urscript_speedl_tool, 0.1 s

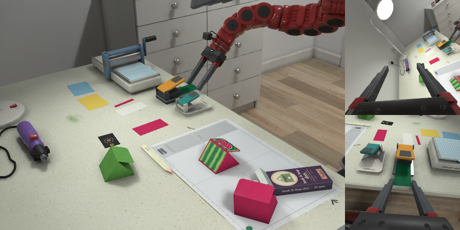R 50 612 1339, -59 71 -38, -54 0 84, 50. L 4 171 767, -68 37 64, 71 54 45, 80. Camera 637, -2 48 88, 100 4 0

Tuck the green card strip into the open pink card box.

speedl(in_tool([0.035, -0.031, -0.127, 0.05, -0.11, -0.05]), a=5) # right
rq_move(112) # right
speedl(in_tool([0.000, 0.000, 0.000, 0.00, 0.00, 0.00]), a=5) # left
rq_move(0) # left
